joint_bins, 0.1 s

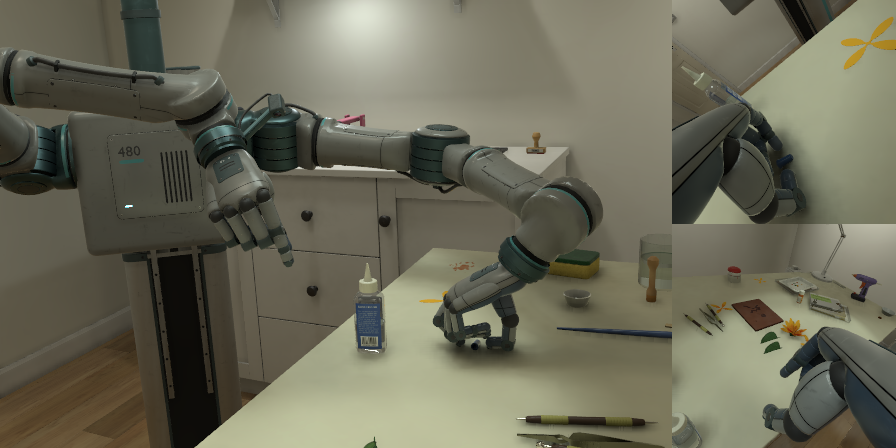R joints 122 12 76 102 58 71 -89, 500 167 169, 3 40 -92, 100 -8 0, 19, tips 15 21 122, 15 74 123, 6 36 87, -9 32 79, -18 32 70. L joints 76 65 100 64 71 131 14, 484 412 -3, 0 -1 -100, 49 87 -1, 10, tips 17 -27 104, 18 -69 105, 6 -36 86, -8 -31 77, -17 -30 68. Torso joints 636. Camera 1310 95 400, -96 16 -24, 18 98 -6

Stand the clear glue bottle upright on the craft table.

128 128 128 128 128 128 128 52 128 128 128 128 128 128 128 128 128 128 128 128 128 128 128 129 128 128 129 128 129 128 28 128 128 128 128 128 128 128 128 128 128 128 128 128 128 128 128
